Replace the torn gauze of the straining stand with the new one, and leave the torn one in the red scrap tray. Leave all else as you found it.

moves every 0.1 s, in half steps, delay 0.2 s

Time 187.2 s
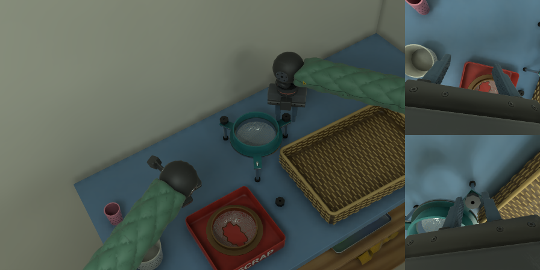C550 R536800511501600500599499490036e639727436 L455782433485591539585491551080e404728300

R501496498500384500500
R501494498502386501500
R500496497500384500500
R500498497500384500500
R500496497500386500500
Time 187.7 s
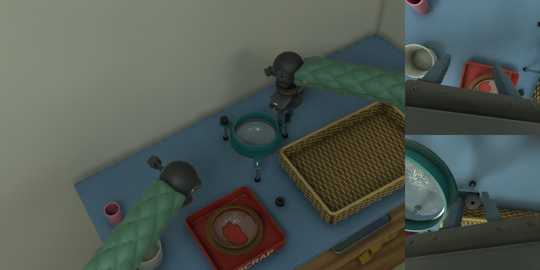C550 R536800511500600500559500581036e639723438 L455782433485591539585491551080e404728300

R501494498500384500500
R501496498500386500500
R501498498500386500500
R501496498499384502500
R501496498499384502500
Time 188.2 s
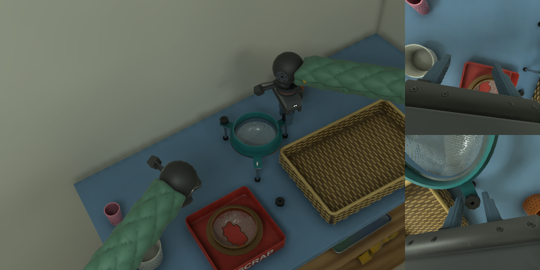C550 R536800511500600500460500592036e639719439 L455782433485591539585491551080e404728300

R501496498500386500500
R501498496500386500500
R501496496500384500500
R501496498500386500500
R501496498500394500500
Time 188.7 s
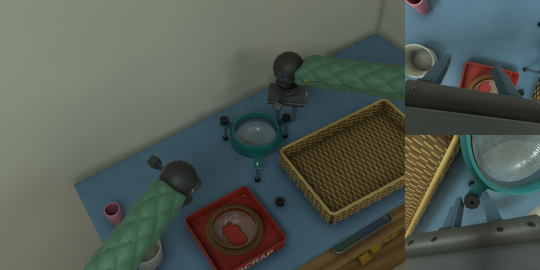C550 R536800511500600500401500511036e639716440 L455782433485591539585491551080e404728300

R500494497500432500500
hold
hold
R501498498500500500464
hold
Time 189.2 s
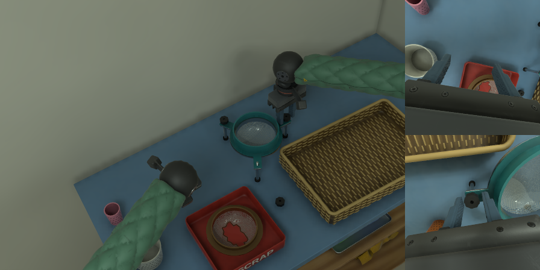C550 R536800511500600500418500443036e639714441 L455782433485591539585491551080e404728300

hold
hold
R501496496500508500500
R501496496500546500500
R500498497500588500500
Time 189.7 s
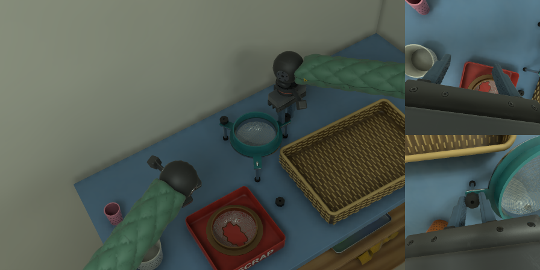C550 R536800511500600500418500443025e639714441 L455782433485591539585491551080e404728300

R500498497500614500500
R500498497500618500500
R500498497500616500500
R500498497500616500500
R500498497500614500500
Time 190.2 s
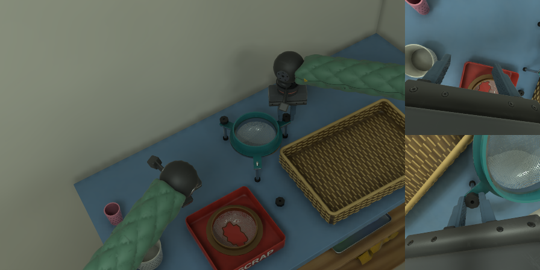C550 R536800511500600500401500512025e639716440 L455782433485591539585491551080e404728300

R500498497501616498500
R500498497501618498500
R498496496500616500500
R497496497500614500500
R498498499500616500500
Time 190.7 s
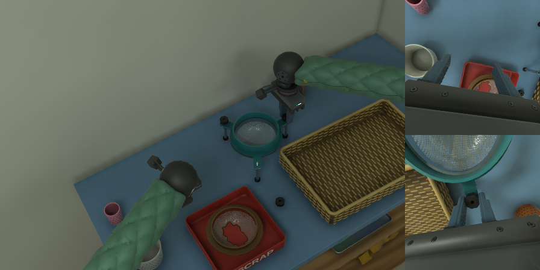C550 R536800511500600500461500592024e639719439 L455782433485591539585491551080e404728300

R500498497502614501500
R500498497502616501500e475528492
R500498497500616500500
R500496497500616500500
R500498497500618500500
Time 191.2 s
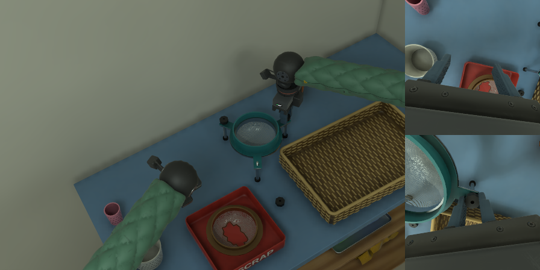C550 R536800511500600500560500580024e639723438 L455782433485591539585491551080e404728299

R500498497500616500500
R500498497500614500500
R500498497500612500500
R500498497500614500500
R500498497500618500500
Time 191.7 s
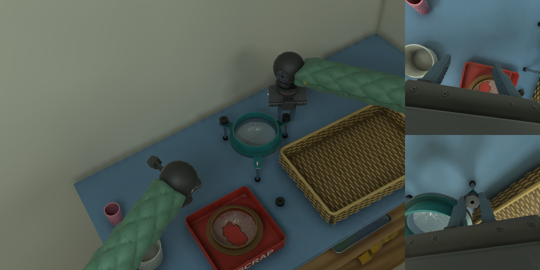C550 R536800511500600500599500488024e639727436 L455782433485591539585491551080e404728299

R501498498500616500500
R501498498500616500500
R503498497500616500500
R503498497500608500500
R501498496500568500500
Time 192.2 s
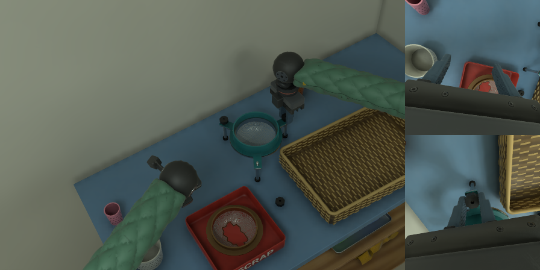C550 R536800511500600500540500408024e638732434 L455782433485591539585491551080e404728299

R500498497500528500500
hold
hold
hold
hold
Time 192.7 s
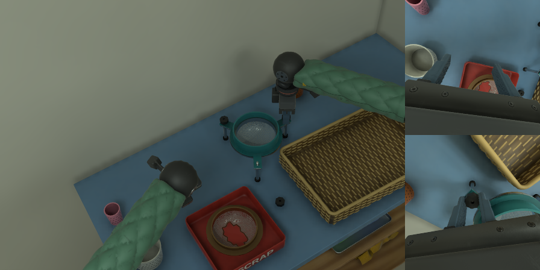C550 R536800511500600500489500401024e637735433 L455782433485591539585491551080e404728299

R501498496500498500512
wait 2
R501496498
R501494498500476500500
R501496498500432500500
R501496498500398500500
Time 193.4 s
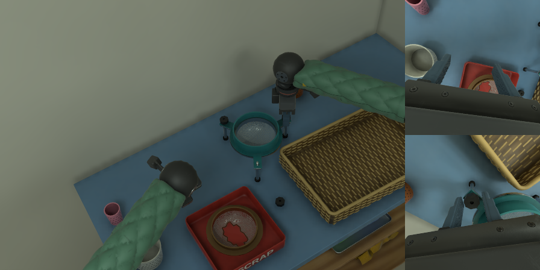C550 R536800511500600500490500400036e637735433 L455782433485591539585491551080e404728299

R500494500500388500500
R501494498500386500500
R503496497500384500500
R501496498502386501500
R501496498502384501500
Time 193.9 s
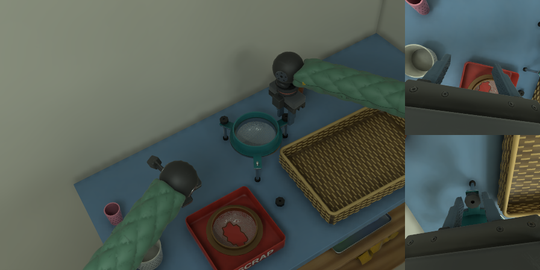C550 R536800511501600500567499426036e638730435 L455782433485591539585491551080e404728299

R501496498500384500500
R500496497500384500500
R500496497500384500500
R500496497500384500500
R500496497500386500500
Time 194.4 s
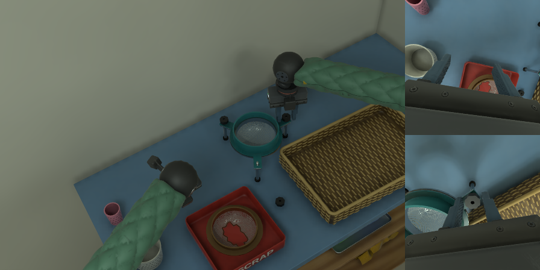C550 R536800511500600500598500520036e639726437 L455782433485591539585491551080e404728299

R501496498500382500500
R501496498500386500500
R501496498500384500500
R500496497500384500500
R500496497500384500500
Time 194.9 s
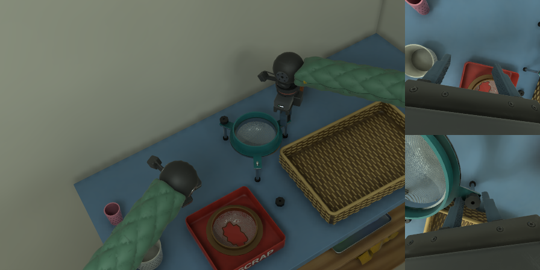C550 R536800511500600500531500595036e639722438 L455782433485591539585491551080e404728299

R501496498500386500500
R501496498500384500500
R503496497500384500500
R501496496500386500500
R501496498500386500500
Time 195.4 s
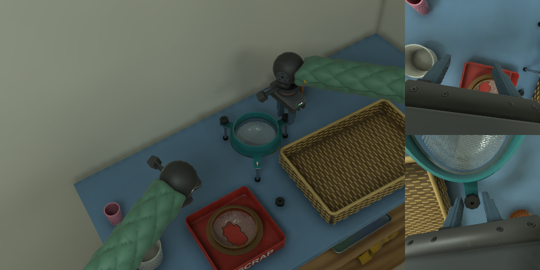C550 R536800511500600501433500575036e639718439 L455782433485591539585491551080e404728299

R501496498500384500500
R501496498500384500500
R500498497500384500500
R500496497500410500500
R500496497500456500500
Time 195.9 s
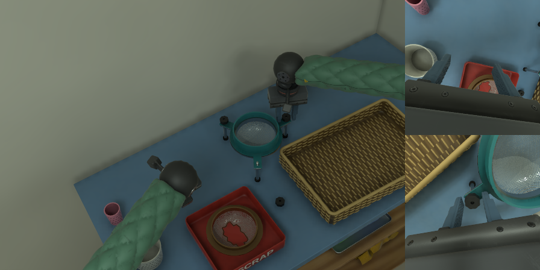C550 R536800511500600500402500481036e639715440 L455782433485591539585491551080e404728299

hold
hold
R501496498500500500464
hold
hold
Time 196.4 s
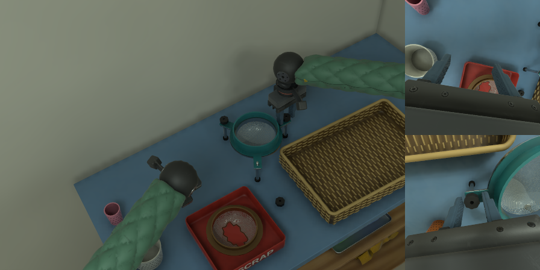C550 R536800511499600500418500443036e639714440 L455782433485591539585491551080e404728299

hold
R501496496500522500500
R501496496500564500500
R501496496500594500500
R501496496500606500500
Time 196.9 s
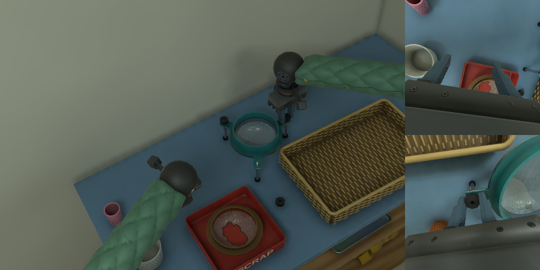C550 R536800511499600500415500448025e639715440 L455782433485591539585491551080e404728299

R500496497498606499500
R500496497498606499500
R500496497500606500500
R500496497500608500500
R500496497500604500500
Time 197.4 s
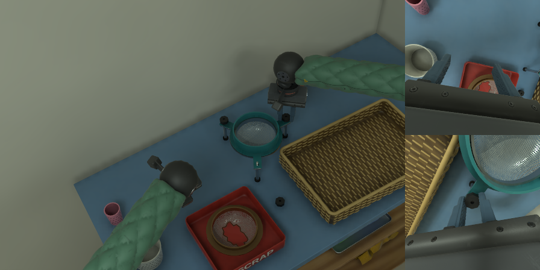C550 R536800511500600500406500533025e639717440 L455782433485591539585491551080e404728299

R500496497500606500500
R500496497500606500500
R500496497500604500500
R500496497500604500500
R498496499500606500500
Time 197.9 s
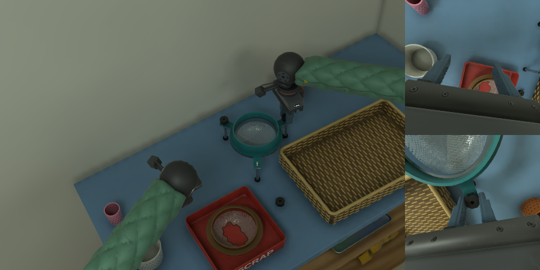C550 R536800511500600500473500596025e640719439 L455782433485591539585491551080e404728299

R498496499500604500500
R498496499500606500500
R498496499500606500500
R500496497500604500500e471526494
R500496497500604500500
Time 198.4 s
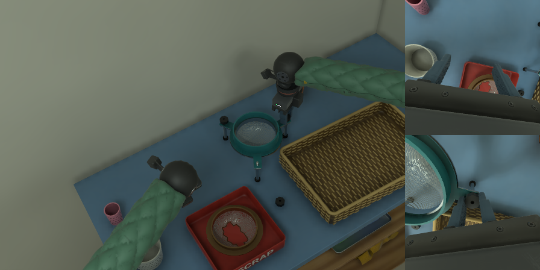C550 R536800511500600500562500578025e639723438 L455782433485591539585491551080e404728299

R500496497500604500500
R500496497500592500500
R500496497500566500500
R500496497500548500500
R500496497500542500500
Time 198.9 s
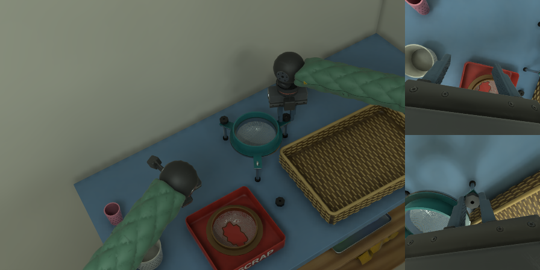C550 R536800511500600500600500499025e639727436 L455782433485591539585491551080e404728299

R500496497500542500500
R500496497500542500500
R500496497500540500500
R501496496500540500500
R501496496500540500500
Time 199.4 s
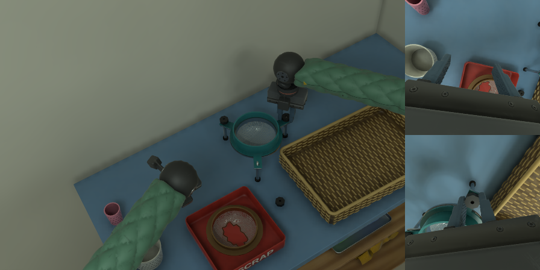C550 R536800511500600500591500459025e639729436 L455782433485591539585491551080e404728299

R500496497500540500500
R500496497500540500500
R500496497500540500500
R500496497500536500500
R501496496500488500500
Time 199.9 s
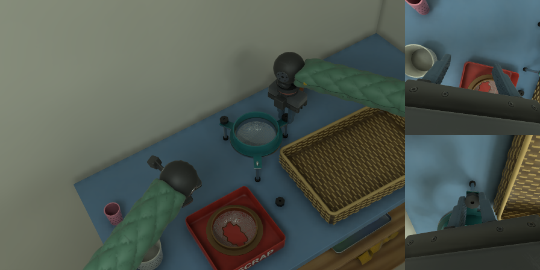C550 R536800511500600500571500429025e639730435 L455782433485591539585491551080e404728300

hold
hold
hold
hold
R501496498500498500518
hold
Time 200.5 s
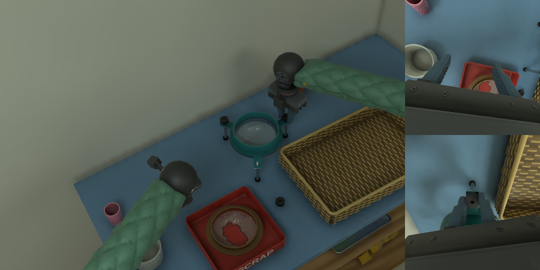C550 R536800511500600500569500428024e639731435 L455782433485591539585491551080e404728299

hold
hold
R500488497
R500464497
R500442494500492500500
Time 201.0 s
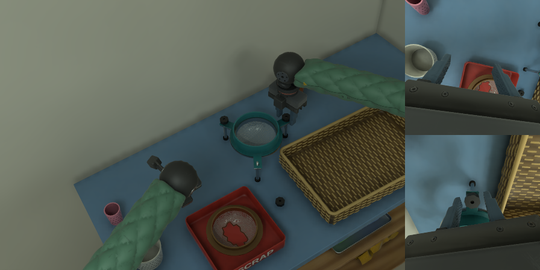C550 R536800511500600500569500428042e639731435 L455782433485591539585491551080e404728300

R500430487500468500500
R496442465500444500503
R490466434500424500500
R487492407500414500500
R484506392500410500500
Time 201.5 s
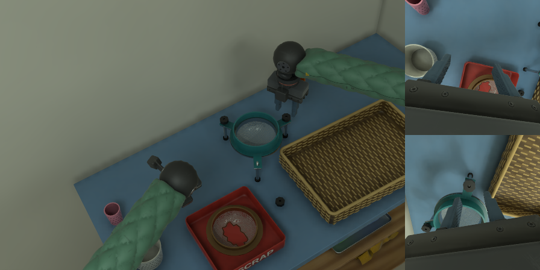C550 R535787506500600500586500450043e642725437 L455782433485591539585491551080e404728299

R484508392500412500500
R483510391500410500500
R483510391500412500500
R483510394498414499500
R483514396498410499500
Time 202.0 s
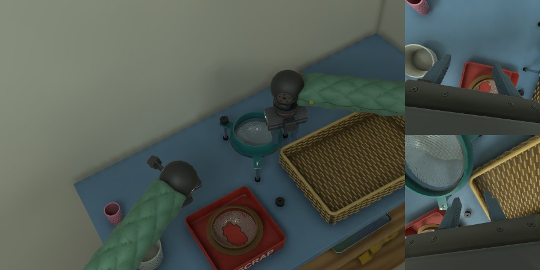C550 R531789479500600501596500529045e650725436 L455782433485591539585491551080e404728300

R485522400497406500500
R487536413499408502500
R489552430500406500500
R492566448500406500500
R496582465498406499500
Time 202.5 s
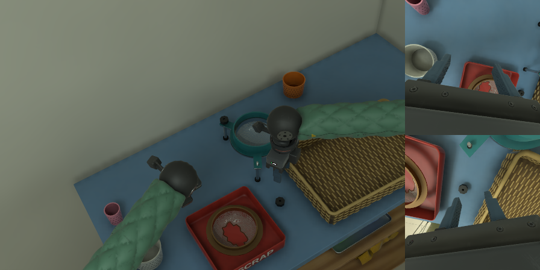C550 R527797454500600500543500590045e652726435 L455782433486591539585491551080e404728300

R500580479498420499500
R501544490499456502500
R501510496
R501494498502498501500
hold
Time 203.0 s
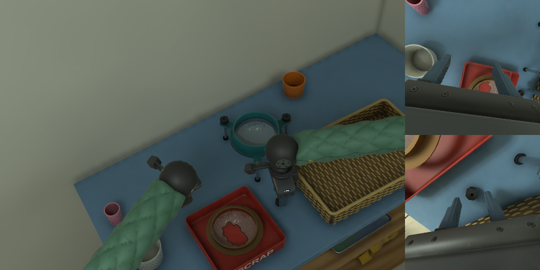C550 R526813448500600500482500598045e649730434 L455782433486591539585491551080e404728300

R501496498500500500500
R501504498
R503520497
R503530497500502500500
R503532497
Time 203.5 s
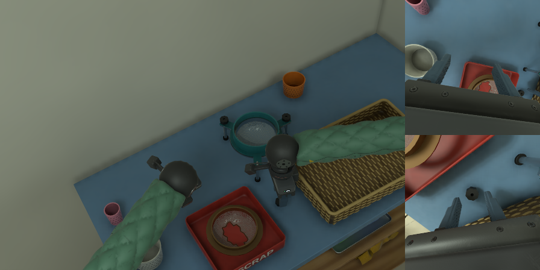C550 R526814448500600500482500598045e649730434 L455782433486591539585491551080e404728300

R503524497
R503514497
R501506498
hold
hold
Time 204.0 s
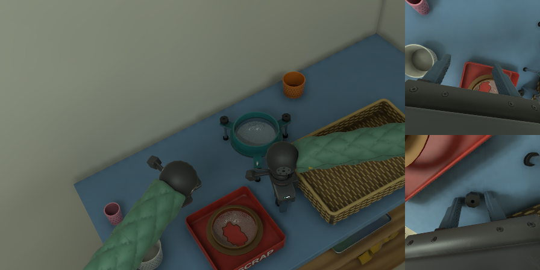C550 R526820447500600500483500598045e648734433 L455782433486591539585491551080e404728300

R501496498500500500460
R501496498500500500460
R501496498500500500460
R501498498500500500463
R501498498
hold
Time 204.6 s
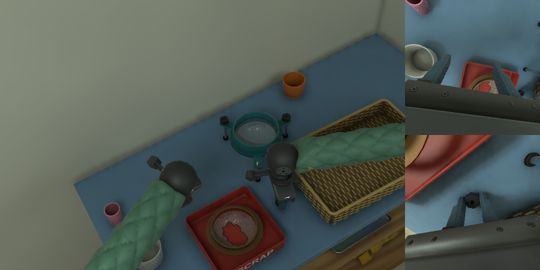C550 R526821447500600500482500598026e648734433 L455782433486591539585491551080e404728300

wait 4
R501498498
hold
hold
R500478500500482500500
R500458500500460500500
R499440504500434500500e489456519
R495434506500414500500
R490432512500404500500
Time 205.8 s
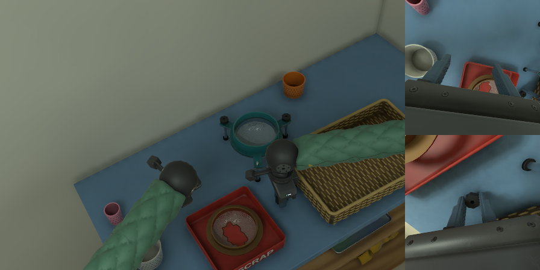C550 R526817448500600500470500595026e648731434 L455782433486591539585491551080e404728300

R486440517500400500500
R482446524500398500500
R480454530500400500500
R476460535500402500500
R471464541500398500500
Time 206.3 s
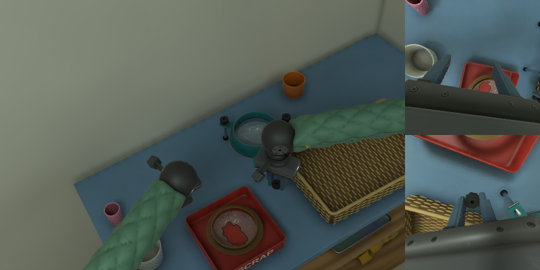C550 R523802452500600500408500539026e646718439 L455782433485591539585491551080e404728300

R467472545500400500500
R464478548500402500500
R464486545500410500500
R467488545502422501500
R476492535502442501500
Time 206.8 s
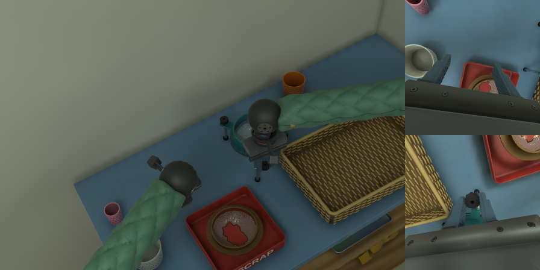C550 R515794463500600500412500452026e637710442 L455782433485591539585491551080e404728300

R486496522500462500500
R495498509500482500500
R499496502
hold
hold
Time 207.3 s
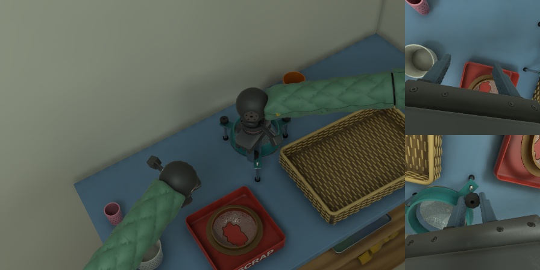C550 R509793471500600500442500418026e629708443 L455782433486591539585491551080e404728300

R504498498
R505500497
R507504495
R508506494500498500500
R509506492
R509506492
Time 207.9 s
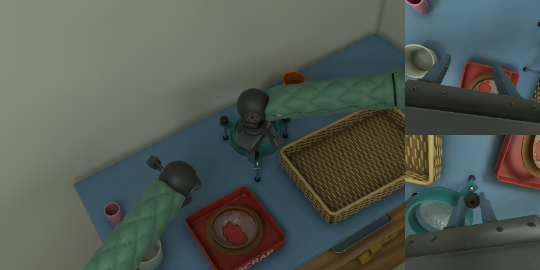C550 R509794471500600500442500418026e630708442 L455782433486591539585491551080e404728299

R508506494
R507506495
R504506495502508501500
R503506497502546501500
R501502498500588500500
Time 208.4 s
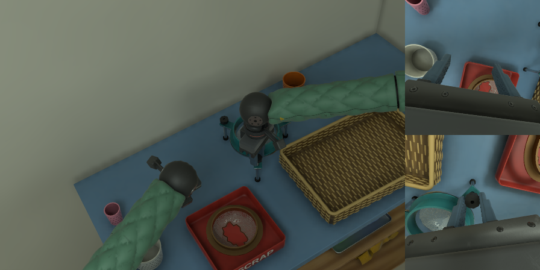C550 R511796470500600500443500418026e631709442 L455782433486591539585491551080e404728300

R503500500500610500500
R501500498500614500500
R503502497500616500500e483520496
R503502497500614500500
R503500500500616500500
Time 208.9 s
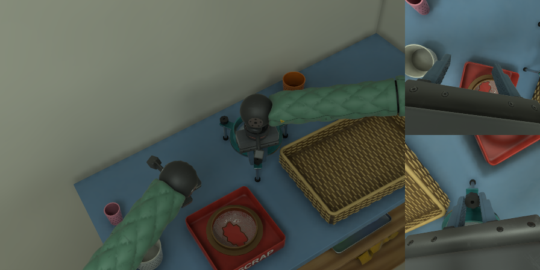C550 R511798470500600500401500487026e632713441 L455782433486591539585491551080e404728300

R501502498500614500500
R503504497500616500500
R503506497500614500500
R503502500500618500500
R501500498501614498500
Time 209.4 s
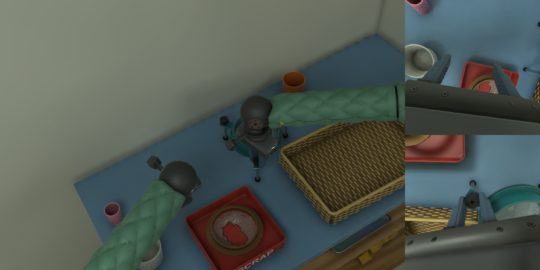C550 R511799470500600500439500579026e632717440 L455782433486591539585491551080e404728300

R501498498500614500500
R501498498500614500500
R501498498500616500500
R501498498500616500500
R501498498500614500500
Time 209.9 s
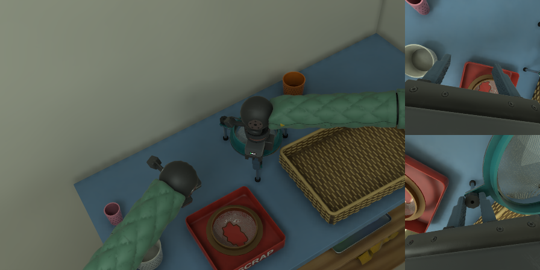C550 R511800469500600499538500592026e633723438 L455782433486591539585491551080e404728300

R501498498500616500500
R501498498500616500500
R503498500500616500500
R503500500500616500500
R503500500500616500500
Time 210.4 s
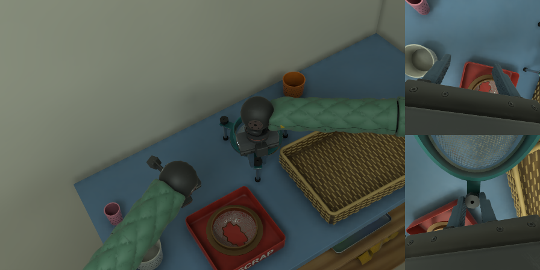C550 R511800469499600500599501514026e633730436 L455782433486591539585491551080e404728300

R503500500500616500500
R503500500500614500500
R503500500500616500500
R501500498500608500500e479526487
R501500498500570500500
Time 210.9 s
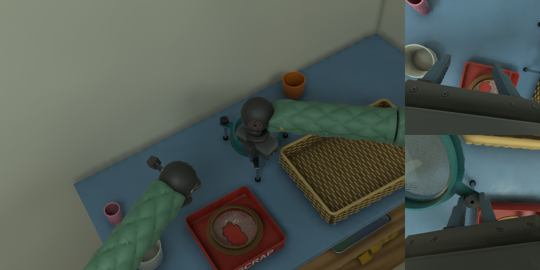C550 R511800469499600500562501422026e633738432 L455782433486591539585491551080e404728300

R501500498500528500500
hold
hold
R503500500500500500510
hold
hold
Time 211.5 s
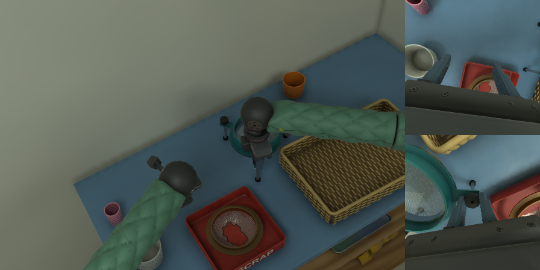C550 R511800470500600501525501403026e632741431 L455782433486591539585491551080e404728300

R501498498500498500500
R503496497500490500500
R503496497500452500500
R503496497500412500500
R501496498500388500500
